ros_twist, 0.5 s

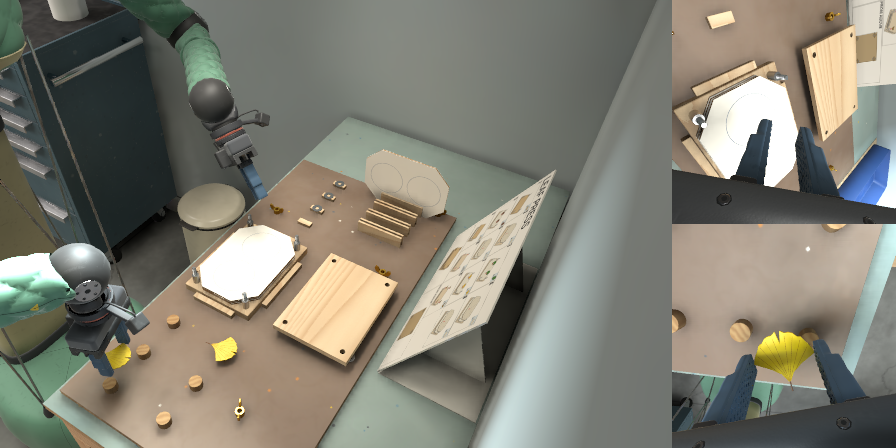R 612 -175 82, 0 0 -100, 37 -93 0, 54. L 627 230 160, 62 -16 -77, 64 -46 61, 24. Base. Camera 1178 -440 888, -35 64 -69, 86 51 3

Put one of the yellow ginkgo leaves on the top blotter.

right_twist: {linear: {x: 0.026, y: 0.224, z: 0.010}, angular: {x: 0.00, y: 0.01, z: -0.22}}
right_gripper: {position: 0.051}
left_twist: {linear: {x: 0.128, y: 0.160, z: 0.054}, angular: {x: 0.28, y: 0.29, z: -0.56}}
left_gripper: {position: 0.024}
cmd_vel: {linear: {x: 0.000, y: 0.000}, angular: {z: 0.000}}
